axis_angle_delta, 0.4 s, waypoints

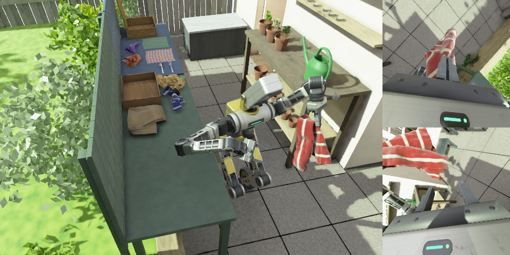R 395 -163 1044, 30 83 -47, 48 -56 -68, 60. L 454 97 1209, 42 0 -91, 31 -94 14, 3. Base. Camera 1137 -882 2112, -69 29 -66, 42 91 -3

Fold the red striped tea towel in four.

right position: -0.1 0.0 0.0
left position: -0.1 0.0 0.0; gripper: 0.5
base: 8.8 0.0 0.1
